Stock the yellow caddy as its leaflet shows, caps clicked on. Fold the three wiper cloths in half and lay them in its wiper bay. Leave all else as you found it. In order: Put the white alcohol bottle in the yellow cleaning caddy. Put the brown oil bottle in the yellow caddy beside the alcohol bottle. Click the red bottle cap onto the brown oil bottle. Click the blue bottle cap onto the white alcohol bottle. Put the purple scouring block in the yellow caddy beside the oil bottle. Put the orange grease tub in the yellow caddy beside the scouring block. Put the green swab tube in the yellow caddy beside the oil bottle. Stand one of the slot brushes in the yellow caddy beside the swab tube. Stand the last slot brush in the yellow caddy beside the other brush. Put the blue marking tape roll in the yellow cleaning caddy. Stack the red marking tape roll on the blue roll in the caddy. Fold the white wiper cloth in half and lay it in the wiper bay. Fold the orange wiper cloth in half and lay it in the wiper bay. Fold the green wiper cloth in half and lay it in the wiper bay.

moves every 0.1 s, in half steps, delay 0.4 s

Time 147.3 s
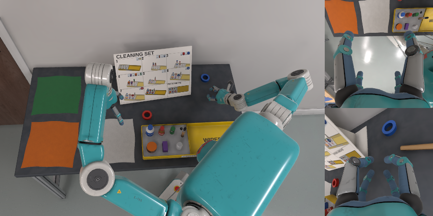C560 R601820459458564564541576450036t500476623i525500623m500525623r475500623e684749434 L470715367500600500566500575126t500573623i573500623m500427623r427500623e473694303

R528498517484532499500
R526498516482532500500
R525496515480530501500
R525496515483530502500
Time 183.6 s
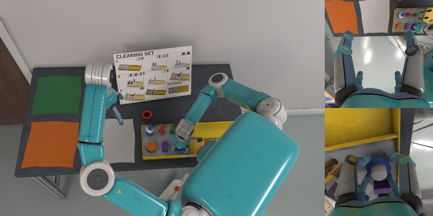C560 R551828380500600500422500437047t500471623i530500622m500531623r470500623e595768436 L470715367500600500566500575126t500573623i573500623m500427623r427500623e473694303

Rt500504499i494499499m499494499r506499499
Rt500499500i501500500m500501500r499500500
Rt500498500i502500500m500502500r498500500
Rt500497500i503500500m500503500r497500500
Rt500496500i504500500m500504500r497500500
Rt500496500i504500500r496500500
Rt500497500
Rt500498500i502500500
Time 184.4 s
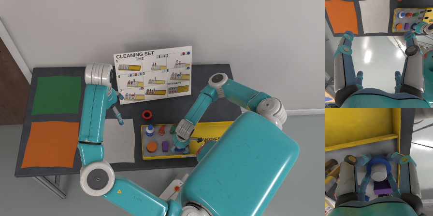C560 R551828380500600500422500437051t500468623i532500623m500533623r467500623e595769436 L470715367500600500566500575126t500573623i573500623m500427623r427500623e473694303

Rm500501500
hold
hold
hold
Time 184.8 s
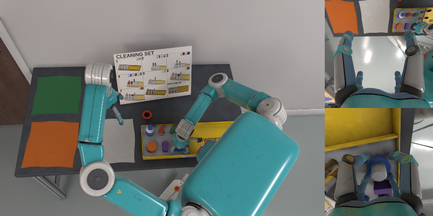C560 R551828380500600500422500437059t500464623i536500623m500536623r464500623e595769436 L470715367500600500566500575126t500573623i573500623m500427623r427500623e473694303

R502478499
R502456499
R500434500
R500416500
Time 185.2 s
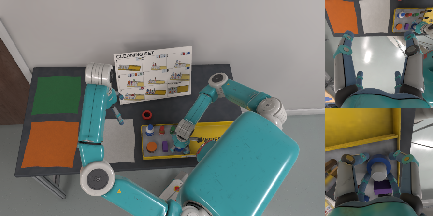C560 R551828380500600500422500437060t500463623i537500623m500537623r463500623e595769436 L470715367500600500566500575126t500573623i573500623m500427623r427500623e473694303

R497410504
R492416511t500498500i502500500m500502500r498500500
R473442531
R452470552t500497500i504500500m500503500r497500500
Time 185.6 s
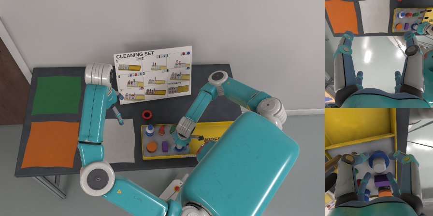C560 R551820380500600500422500437060t500463623i537500623m500537623r463500623e593765438 L470715367500600500566500575126t500573623i573500623m500427623r427500623e473694303

R442488564
R441494566t500497500i503500500m500503500r497500500
R440498564
R440498564t500498500i502500500m500503500r497500500
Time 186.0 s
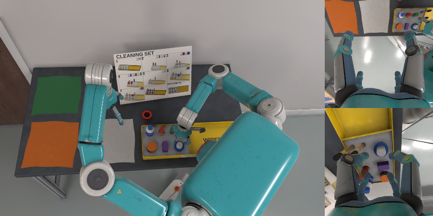C560 R548803384500600500422500437063t500462623i538500623m500538623r462500623e591756441 L470715367500600500566500575126t500573623i573500623m500427623r427500623e473694303

R440500564r498500500
R441502566t500499500
R443504565
R442508564
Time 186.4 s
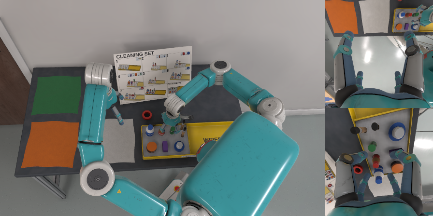C560 R535802398501600500422500437068t500459623i541500623m500541623r459500623e591751443 L470715367500600500566500575126t500573623i573500623m500427623r427500623e473694303

R442508564
R444512563
R455534550
R470560534
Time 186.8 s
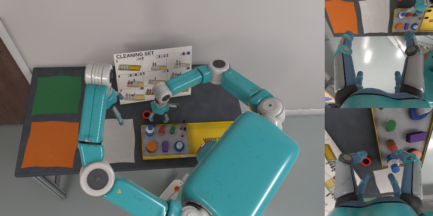C560 R521803413501600499422500437071t500458623i542500623m500542623r458500623e587749441 L470715367500600500566500575126t500573623i573500623m500427623r427500623e473694303

R486576518
R497580504
R502568499
R502548499501500502500
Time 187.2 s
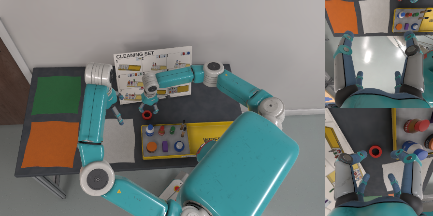C560 R510808426501600499422500437072t500458623i542500623m500543623r458500623e580748436 L470715367500600500566500575126t500573623i573500623m500427623r427500623e473694303

R502522499
R502504499
hold
hold
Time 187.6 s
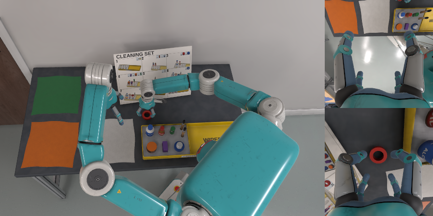C560 R508825429501600499422500437072t500458623i542500623m500543623r458500623e578756430 L470715367500600500566500575126t500573623i573500623m500427623r427500623e473694303

R501502497
R504510498
R504520500
R504524500t500501500i499500500m500499500r501500500
R504526498t500505499i493500499m500493499r507500499
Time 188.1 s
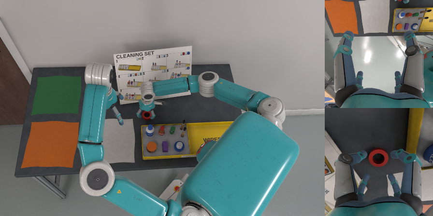C560 R508828429500600500422500437072t500458623i542500623m500543623r458500623e578758429 L470715367500600500566500575126t500573623i573500623m500427623r427500623e473694303

R504526498t500503500i498500500m500497500r503500500
R502522499t500505499i493500499m500493499r507500499e495504489
R499514498t500499501i501500501m500501501r499500501
R500504500
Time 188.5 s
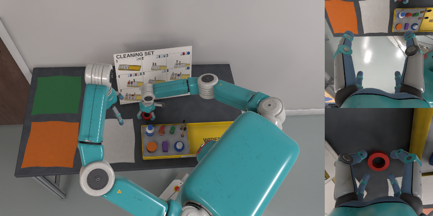C560 R509834429501600500422500437071t500458623i542500623m500542623r458500623e578760428 L470715367500600500566500575126t500573623i573500623m500427623r427500623e473694303

Ri503500501
Rm500502500r498500500
R502498499r498500500
Rt500505500i496500500m500496500r504500500
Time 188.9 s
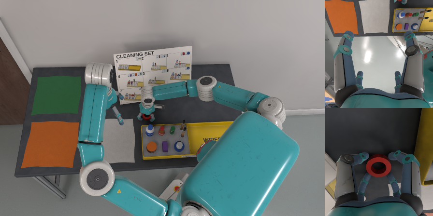C560 R509838429501600500422500437063t500461623i537500623m500538623r462500623e577761426 L470715367500600500566500575126t500573623i573500623m500427623r427500623e473694303

Ri495500500m500495500r505500500
Rt500506500i495500500m500495500
Rt500506500i495500500m500495500r505500500
Rt500506500i495500500m500495500r505500500
Rt500506500i495500500m500495500r505500500
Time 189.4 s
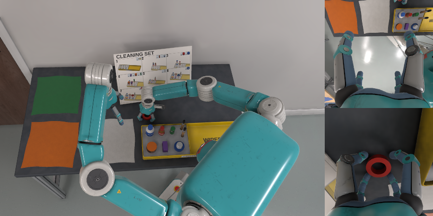C560 R509838429500600500422500437064t500461624i539500623m500539623r461500623e577761426 L470716367500600500566500575126t500573623i573500623m500427623r427500623e473694303

Rt500501500i495500500m500494500r505500500
Rt500502499i498500499m500498499r501500499
Rt500509497i490500497m500489497r510500497
Rt500515494i481500493m500481493r519500493
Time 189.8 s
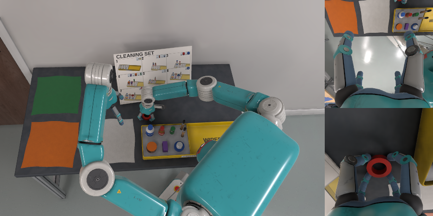C560 R509838429500600500422500437052t500468624i533500623m500534623r466500623e577761426 L470715367500600500566500575126t500573623i573500623m500427623r427500623e473694303

Rt500518493i475500490m500475490r524500491
hold
hold
R502480499i477500491
R502458499
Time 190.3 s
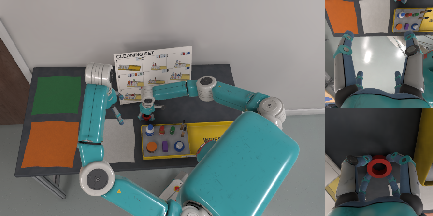C560 R509838429500600500422500437048t500471623i531500623m500532623r470500623e577761426 L470715367500600500566500575126t500573623i573500623m500427623r427500623e473694303

R502436499
R501422497
R502414499
R504414498
